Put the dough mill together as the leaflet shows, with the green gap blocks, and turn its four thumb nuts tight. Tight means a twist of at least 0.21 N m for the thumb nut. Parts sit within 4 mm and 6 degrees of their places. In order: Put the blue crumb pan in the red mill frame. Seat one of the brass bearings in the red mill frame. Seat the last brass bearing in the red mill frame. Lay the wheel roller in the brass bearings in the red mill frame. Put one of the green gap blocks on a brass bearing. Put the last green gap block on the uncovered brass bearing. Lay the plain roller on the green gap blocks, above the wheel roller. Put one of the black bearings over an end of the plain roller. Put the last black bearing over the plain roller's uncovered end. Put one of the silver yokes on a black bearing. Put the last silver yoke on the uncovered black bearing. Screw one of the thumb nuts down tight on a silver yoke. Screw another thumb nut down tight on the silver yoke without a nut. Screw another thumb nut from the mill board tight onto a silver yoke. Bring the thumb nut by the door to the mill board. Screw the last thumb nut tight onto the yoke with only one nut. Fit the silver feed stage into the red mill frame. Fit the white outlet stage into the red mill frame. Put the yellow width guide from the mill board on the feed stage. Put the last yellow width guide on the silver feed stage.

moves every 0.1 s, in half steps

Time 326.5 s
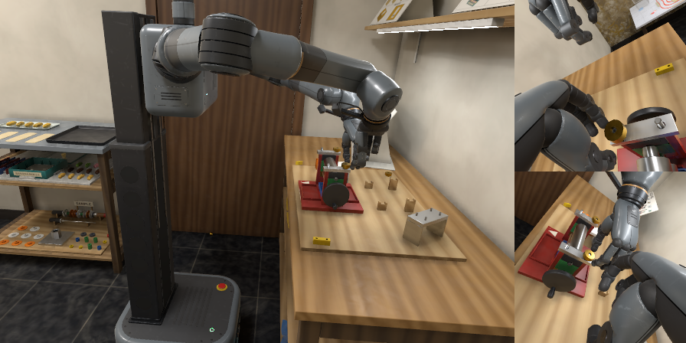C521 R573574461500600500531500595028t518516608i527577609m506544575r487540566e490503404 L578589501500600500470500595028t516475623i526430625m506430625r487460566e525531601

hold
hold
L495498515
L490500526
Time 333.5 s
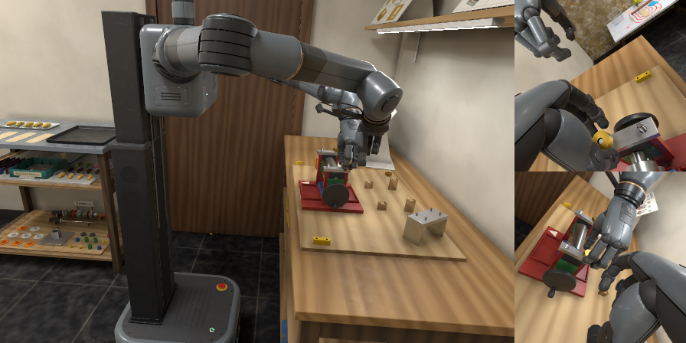C521 R573574461500600500531500595028t518516608i527577609m506544575r487540566e490503404 L573589499500600500488500599028t520476623i526431625m506432624r487459560e526530600

Lr500501502
Lt498500500r500500504
Lm500499501r500500505
Lt498497501i500505500m500504501r500500505
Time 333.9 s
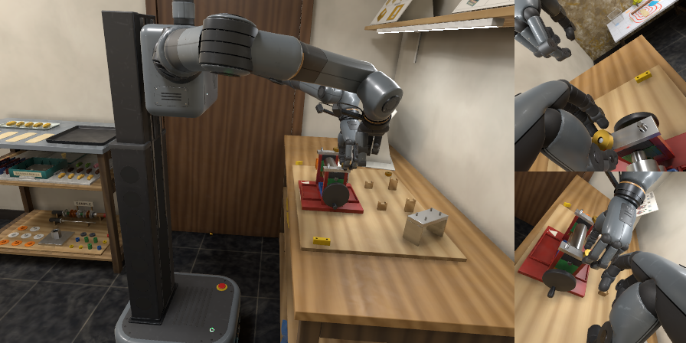C521 R573574461500600500531500595028t518516608i527577609m506544575r487540566e490503404 L573589500500600500488500599028t518476623i526431625m506431624r487459564e526530600

hold
Lt499496500i500505500m500505500
Lt500495500i499505500m500500499r500500501
Lt500493498i500503499m500504498
Lt502481494i499508497m500510496r500500498
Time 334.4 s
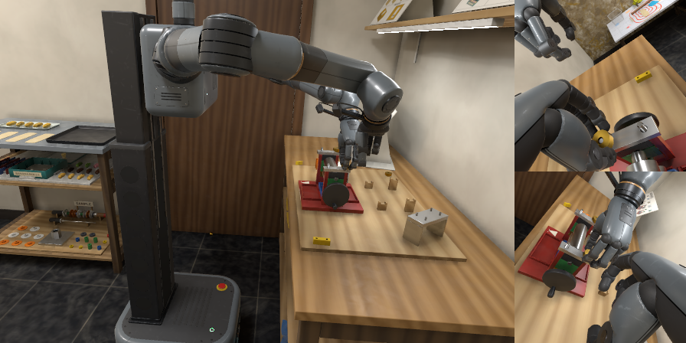C521 R573574461500600500531500595028t518516608i527577609m506544575r487540566e490503404 L573589500500600500488500599021t517472624i525435625m506434624r487459567e526530600

Lt502477492i499511496m500512496r500500497
hold
L500498500500510500500i499512497m500511496r500500497
L500498500500530500500r500500497
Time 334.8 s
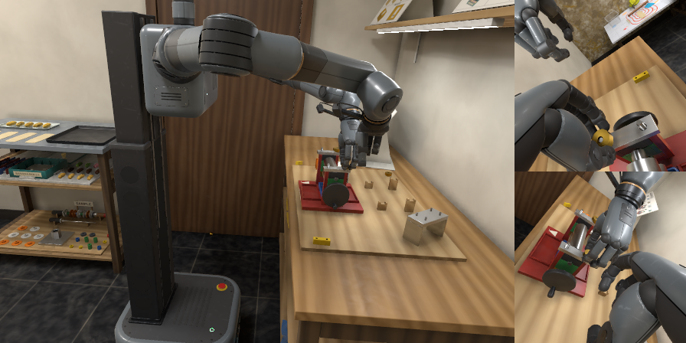C521 R573574461500600500531500595028t518516608i527577609m506544575r487540566e490503404 L573589500500600500493500600019t518471623i525436625m506435625r487459563e526530600

L500498500500546500500i499512496
L500498498500552500500r500500497
L500498498500542500500t500478492i499512496m500512495
L500498498498522500500t499475491i499513496m500513495r500499497
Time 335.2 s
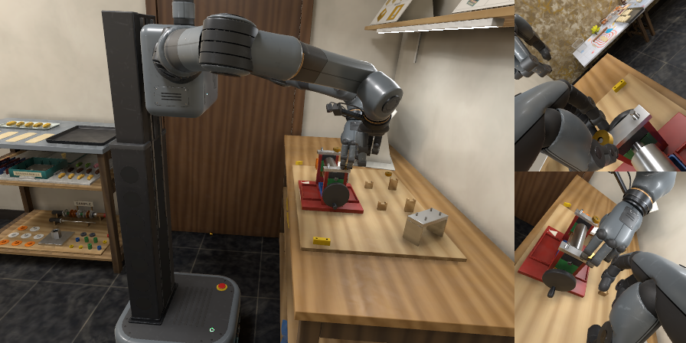C521 R573574461500600500531500595028t518516608i527577609m506544575r487540566e490503404 L573589500499600500525500597017t521471623i525437624m506436624r487459559e528530593

Lt498471489i499514495m500514494
Lt497470488i499515495r500499498
Lr500499498
L500498498502508498500t496471488
L500498498502524498500
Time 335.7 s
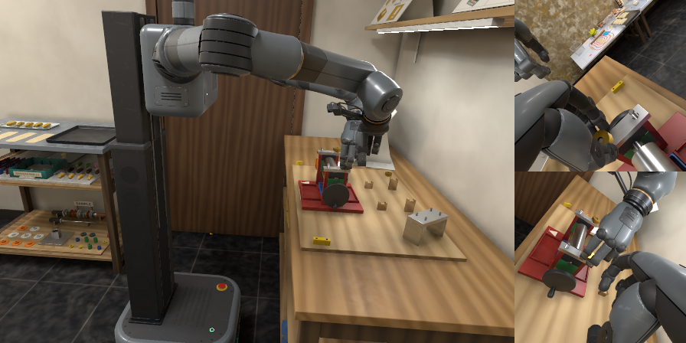C521 R573574461500600500531500595028t518516608i527577609m506544575r487540566e490503404 L573589500500600500527500596017t522470623i525437624m506436624r486458556e528530592

L500498498500536500500
L500498498498540500500e509492459
L500498498498532500500
Lt494471488
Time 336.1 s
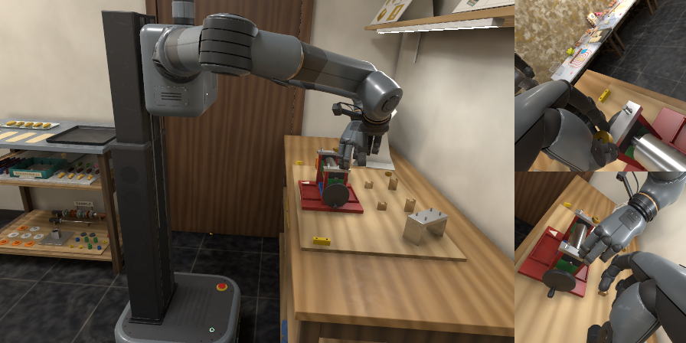C521 R573574461500600500531500595028t518516608i527577609m506544575r487540566e490503404 L573589500500600499549501587017t522470623i525437624m506436624r486458556e530529585

hold
Lt493471488
hold
Lt496485495i500507498m500508497
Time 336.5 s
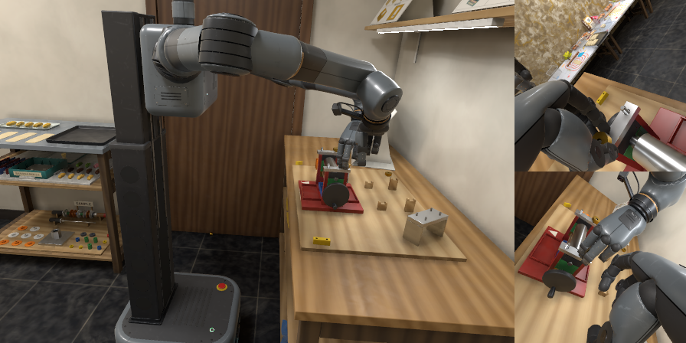C521 R573574461500600500531500595028t518516608i527577609m506544575r487540566e490503404 L573589500499600500551501586015t521470623i525440624m506436625r486458556e530530585

L505496495500502498500t502501500i500497501m500501500
Lt502502500i500495501m500500499
L505496495t501502500i500496500m500499499
L502486498t499501500i500497500m500498500
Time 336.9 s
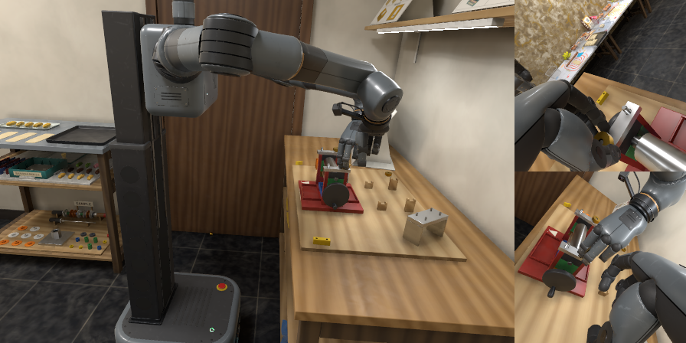C521 R573574461500600500531500595028t518516608i527577609m506544575r487540566e490503404 L573589500500600500551500586021t523473624i525436625m506435624r486458556e530529584

L500468500t499501500i500497500m500497500
L498458500t497506499i501492500m500493500r500501504
L498456500t496506500r500502506
L500466500t496504500r500502508
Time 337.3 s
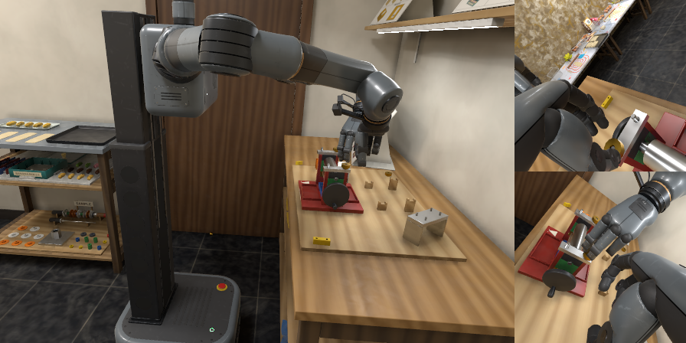C521 R573574461500600500531500595028t518516608i527577609m506544575r487540566e490503404 L573581499500600500552500586033t520478623i526429624m506429624r487459560e531526585

Lt497501500
L500496500t498500500r500500504
hold
Lr500500502
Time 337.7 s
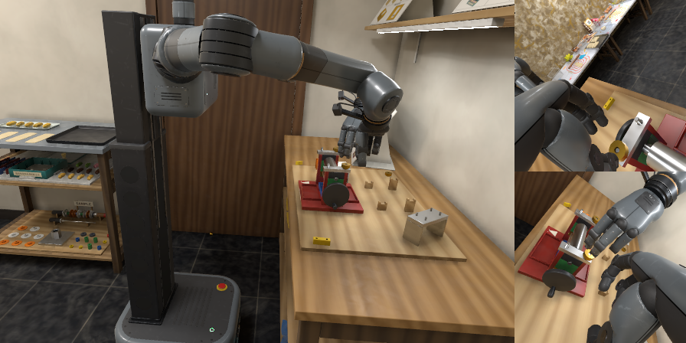C521 R573574461500600500531500595028t518516608i527577609m506544575r487540566e490503404 L573579500500600500551500586035t517479623i526427624m506427624r487460566e531525586

B504500500
B515500500
B529500500
B541500500
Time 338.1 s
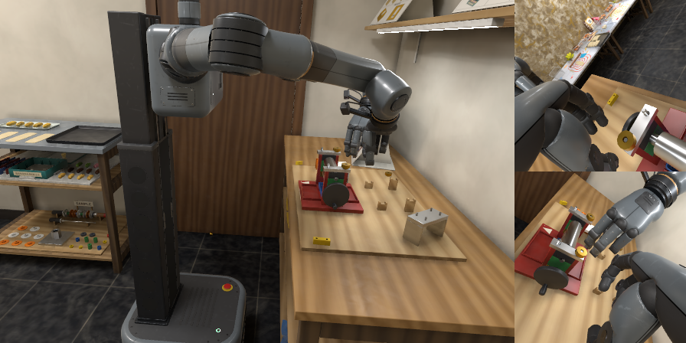C521 R580573461501600500531500595028t518516608i527577609m506544575r487540566e496503404 L581578499501600500551500586035t517479623i526427624m506427624r487460567e537525585

B548500500
B549500500
B543500500
B531500500
